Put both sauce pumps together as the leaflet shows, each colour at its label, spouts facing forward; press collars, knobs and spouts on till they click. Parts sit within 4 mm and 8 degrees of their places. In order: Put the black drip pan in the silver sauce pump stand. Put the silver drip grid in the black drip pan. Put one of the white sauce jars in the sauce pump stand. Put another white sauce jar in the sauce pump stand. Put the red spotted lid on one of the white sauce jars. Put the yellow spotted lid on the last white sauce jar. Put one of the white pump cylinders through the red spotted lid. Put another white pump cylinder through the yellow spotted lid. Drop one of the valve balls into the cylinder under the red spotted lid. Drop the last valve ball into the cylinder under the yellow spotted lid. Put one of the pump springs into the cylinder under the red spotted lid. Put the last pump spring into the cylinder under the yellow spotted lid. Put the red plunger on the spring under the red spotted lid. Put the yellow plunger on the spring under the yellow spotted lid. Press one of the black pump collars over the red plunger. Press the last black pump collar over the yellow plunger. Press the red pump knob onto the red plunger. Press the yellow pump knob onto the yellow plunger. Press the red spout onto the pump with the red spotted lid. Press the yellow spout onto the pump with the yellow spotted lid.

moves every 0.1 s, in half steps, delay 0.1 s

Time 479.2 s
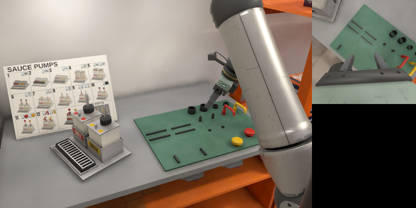C528 R551619470459589519542500591062e539521389

R595542517503518503500e537530549
R595546517501516504500e542532553
R590552518501514502500e544538553
R585558514503514503500e544544551
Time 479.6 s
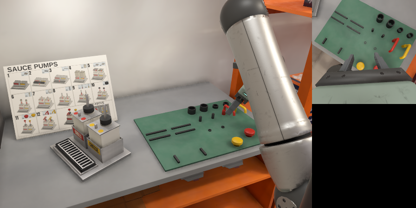C528 R572628474460588526554500584062e547528400

R575562512503512503500
R563566511502508501500
R542554507
R522534504500502500500
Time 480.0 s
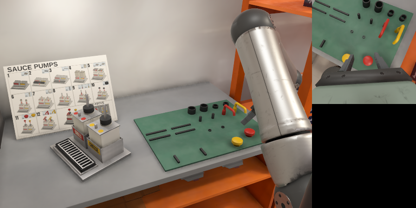C528 R589643477461587530561500579062e557538411

R508516502
R502506501
hold
hold
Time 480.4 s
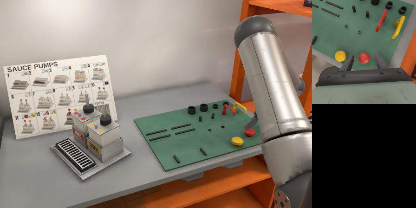C528 R592647477461587531562500579062e560542414

R498508499
R498520499
R500530500
R500536500
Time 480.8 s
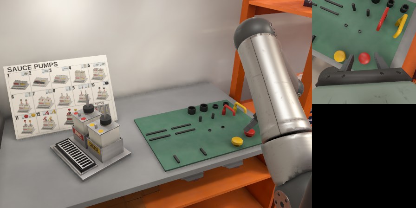C528 R592650477461587531562500579062e560543415

R501532498
R501524498
R500512500
hold
